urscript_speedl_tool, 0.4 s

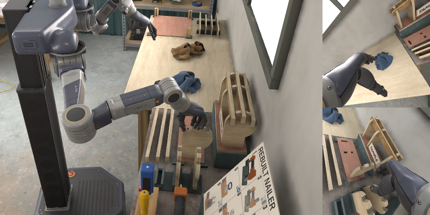R 130 792 989, 0 100 0, 81 0 59, 30, tips 15 24 124, 21 69 125, 4 69 125, -13 70 122, -28 72 109. L -71 712 1594, 0 100 0, -100 0 -10, 96, tips 15 12 123, 21 -106 124, 4 -106 125, -13 -107 122, -28 -104 102. Base. Camera 1816, 2 58 81, 100 -3 0

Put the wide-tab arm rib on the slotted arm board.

speedl(in_tool([-0.052, -0.091, 0.002, -0.01, 0.00, 1.10]), a=5) # right
rq_move(174) # right
set_thumb([0.000, 0.000, 0.000]) # right
set_index([0.000, 0.000, 0.000]) # right
set_middle([0.000, 0.000, 0.000]) # right
set_ring([0.000, 0.000, 0.000]) # right
set_little([0.000, 0.000, 0.000]) # right
speedl(in_tool([0.000, 0.000, 0.000, 0.00, 0.00, 0.00]), a=5) # left
rq_move(0) # left
set_thumb([0.000, 0.000, 0.000]) # left
set_index([0.000, 0.000, 0.000]) # left
set_middle([0.000, 0.000, 0.000]) # left
set_ring([0.000, 0.000, 0.000]) # left
set_little([0.000, 0.000, 0.000]) # left
set_base([0.000, 0.000, 0.000])
